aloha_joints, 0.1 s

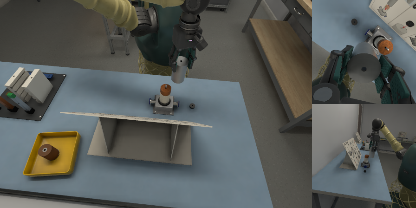R joints 151 45 55 118 -48 -85 59, 554 -174 1090, 0 0 -100, -2 -100 0, 54. Torso joints 456. Base. Camera 969 -422 1504, -52 19 -83, 31 95 3
[2.640, 0.779, 0.967, 2.053, -0.846, -1.491, 1.032, 0.48, 0.456, 0.000, 0.000, 0.000]

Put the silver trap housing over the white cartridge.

[2.656, 0.819, 0.954, 1.993, -0.859, -1.564, 0.961, 0.41, 0.455, 0.000, 0.000, 0.000]
